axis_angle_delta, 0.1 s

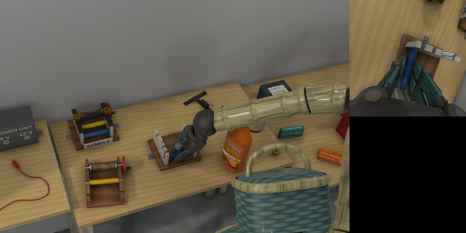R 658 155 50, 19 28 -94, 88 38 29, 22. Camera -385 256 1356, 68 -4 -73, 3 -100 8

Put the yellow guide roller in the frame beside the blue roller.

position: -0.1 -0.1 0.5; rotation: -0.81 -0.47 -0.35 0.1
